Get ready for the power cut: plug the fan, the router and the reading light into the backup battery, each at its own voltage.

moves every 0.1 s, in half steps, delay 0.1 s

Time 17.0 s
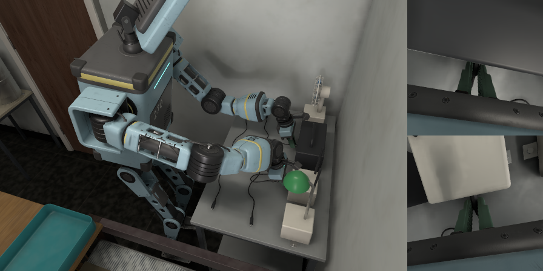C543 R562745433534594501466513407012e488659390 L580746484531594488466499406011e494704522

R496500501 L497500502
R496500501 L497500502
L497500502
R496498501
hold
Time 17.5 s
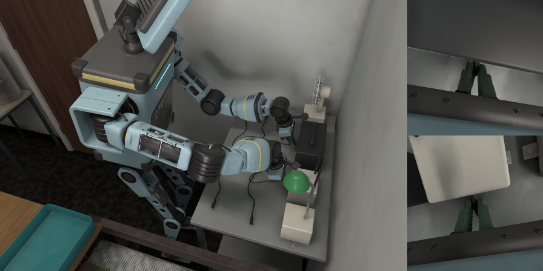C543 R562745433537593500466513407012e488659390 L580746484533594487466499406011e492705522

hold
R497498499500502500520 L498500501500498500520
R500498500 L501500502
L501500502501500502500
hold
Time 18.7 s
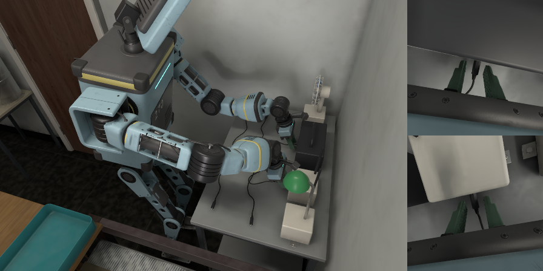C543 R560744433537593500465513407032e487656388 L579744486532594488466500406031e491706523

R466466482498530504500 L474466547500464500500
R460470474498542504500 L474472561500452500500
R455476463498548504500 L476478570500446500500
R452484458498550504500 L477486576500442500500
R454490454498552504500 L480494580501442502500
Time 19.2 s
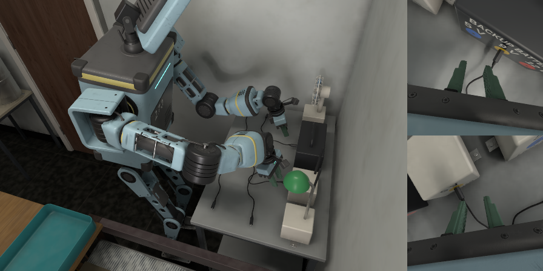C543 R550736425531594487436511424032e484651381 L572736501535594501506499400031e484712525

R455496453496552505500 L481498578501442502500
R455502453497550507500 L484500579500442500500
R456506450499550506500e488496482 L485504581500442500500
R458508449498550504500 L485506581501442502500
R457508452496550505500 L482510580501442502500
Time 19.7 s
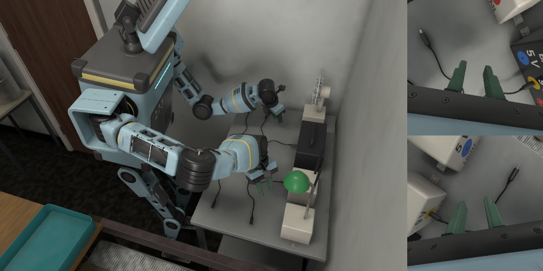C543 R537735412517595473407506463032e480650375 L567736523528594520558499419031e481714526

R455514453497550507500 L482514580500442500500
R460518452498550504500 L484516579500442500500
R462524456498550504500 L486520575500444500500
R469528466496544505500 L489526561501450502500
R480530478498534504500 L492528545501460502500
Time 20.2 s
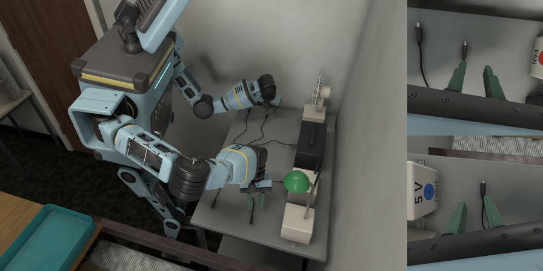C543 R526741399497594467401501510032e477654371 L562741545513594531592500461031e482714528

R489526488499520503500 L495526525500478500500
R495520493 L496522512502492499500
R499510498 L498514504
L500506500500500500500
hold
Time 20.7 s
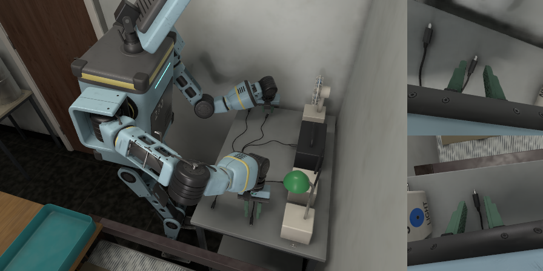C543 R524746397492594467403499523032e476657371 L561747550508594534597500476031e482714528

L500500500
R500502500 L500500500500502500500
R500506500 L497506499500508500500
R500512500499502498500 L497512499500514500500
R499522503 L497522499500520500500
R499530503 L497530499500524500500
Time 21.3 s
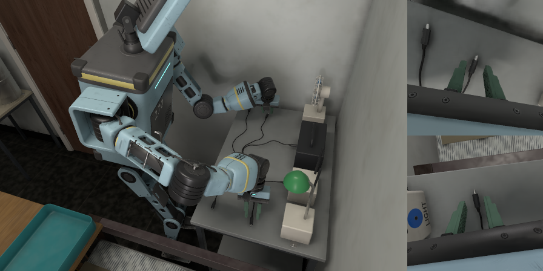C543 R524748397492594467403500523032e477659372 L561749550511594533595500468031e480716530

R500528500 L497530499498516501500
R500522500 L499522498
R500514500 L500514500
R500510500 L498510501
hold
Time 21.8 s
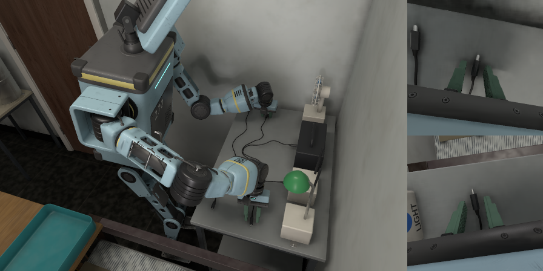C543 R524754397492594467403500524032e477662374 L560755550513594531591500460031e477718531

hold
L500504500500500500500
hold
R500502500500500500469 L500504500500500500468
hold
hold
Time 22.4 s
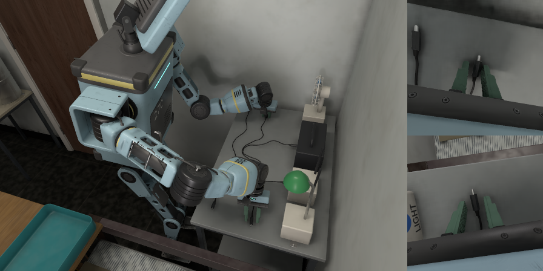C543 R523754397492594467403500524018e477662374 L560755550513594531591500460012e477718531

hold
hold
hold
hold
hold
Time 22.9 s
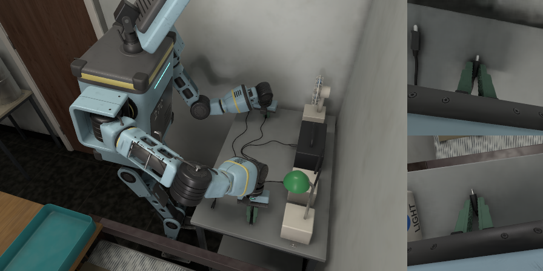C543 R524754397492594467403500524012e477662374 L560755550513594531591500460011e477718531

R503484501 L502494499
R503466505499498498500 L503484501500504500500
R510448518502484496500 L506472501503518501500
R515444533504470492500 L508466502503532501500
R523448555505458489500 L514464500504542502500
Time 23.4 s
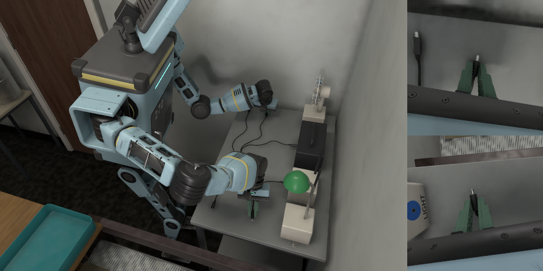C543 R526744401499595468401503512012e477656372 L561749550517594530585501448011e477718532

R530460572506452488500e517470515 L523464501507550503500
R535474583508450490500 L534470503507552503500
R536486584506450488500 L539480504507552503500
R537494586506450488500 L544486504506552501500
R536500587506450488500 L546494503506552501500
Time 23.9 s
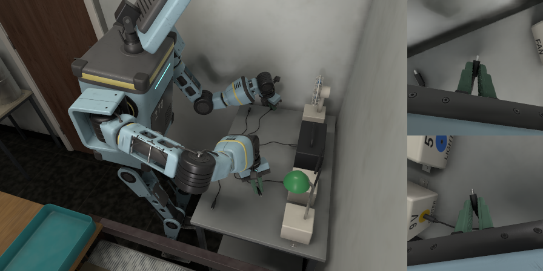C543 R535738423523595479407515465012e482652378 L570742550529593524550507414011e482717541

R536504587508450487500 L546498503507552503500
R537506586508450487500 L546502503507552503500
R541508584506450488500 L546502500506552501500
R544508581506450488500 L546504500506552501500
R551510577508450487500 L546502500507552503500
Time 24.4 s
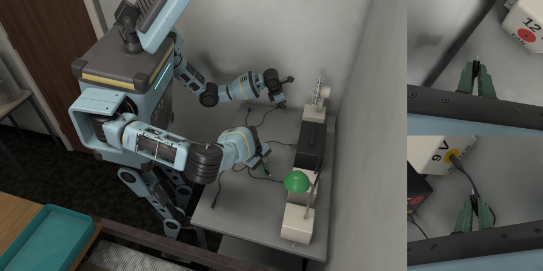C543 R546739447539592500436527428012e487655388 L583743551536592513502513401011e490712550

R556512571508450487500e516512540 L544502497507550503500
R555514552508458490500 L538500496504544502500
R550512531506468491500 L531500496503536501500
R540510512504480495500 L521500495503520501500
R526506499 L511500495
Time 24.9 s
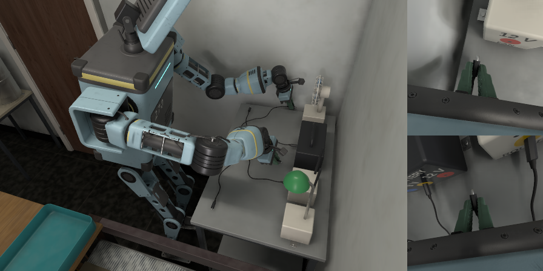C543 R559743459544588520468536413012e490659396 L593743550537593504467517407011e497705555

R512502496 L505500497
L502500499500500500500
hold
hold
R511504509 L501506487
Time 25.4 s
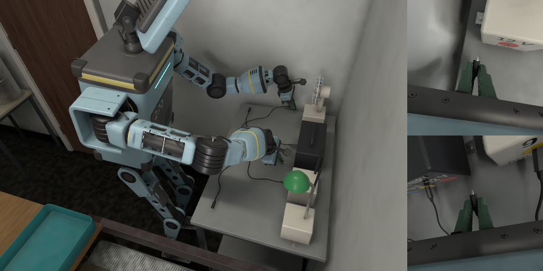C543 R561743459544588520468536413012e491659397 L594743549537593504466517407011e498705554

R522508521 L501510473
R527510535 L497512461
R529512546 L494514453
R527510540 L497514456
R523508526 L501510470
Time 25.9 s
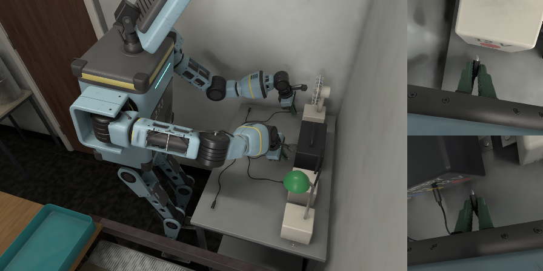C543 R568746468543588520468536413012e493664410 L593746539537593504466517407011e497706549

R520504511 L506504481
R517500500 L512500489
R514500495500498500500 L515498494
R511500495 L512500496
R511500495 L509500496
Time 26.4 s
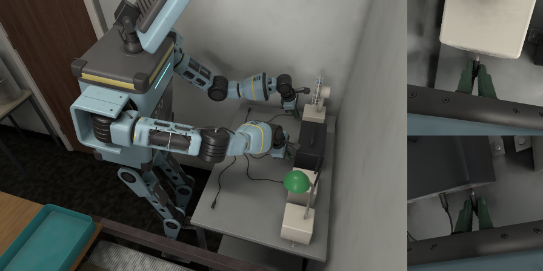C543 R572746469543588521468536412012e493666414 L596747536537593504466517407011e500703547

R512500496 L511498495
R511500495 L509500496
R513500494 L511502498
L509502499499500498500
hold
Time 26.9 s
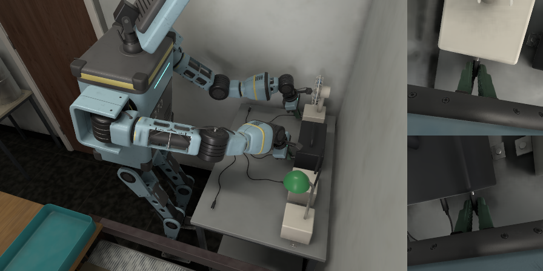C543 R573746469543588521468536412012e493667416 L598746535537593504466517407011e502701546

R511500495 L507502500
hold
L509502499
R517500493 L512502496
R523498491 L517500496
R526498489 L523500494
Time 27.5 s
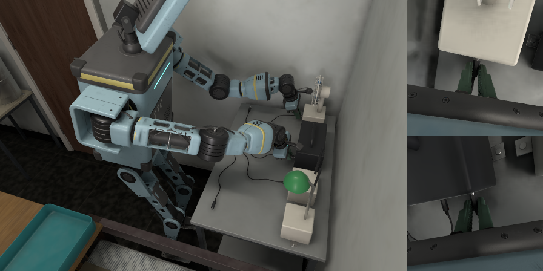C543 R574746469542588521468536412012e493667417 L598746535536593504466517407011e503700545

R531498488 L526500492
R533498487 L526500492
R534498486 L523500494
R529498490
hold
